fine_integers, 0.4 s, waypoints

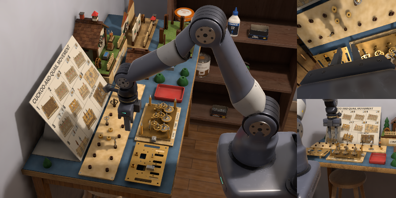R 490 -130 101, -1 0 -100, -24 -97 1, 31. Camera 461 956 1160, -3 -76 -65, -100 3 0
49034,-13044,10050,31146,-3784,-212,3094

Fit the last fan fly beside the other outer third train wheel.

54385,-9805,8435,31172,-3780,-155,3094
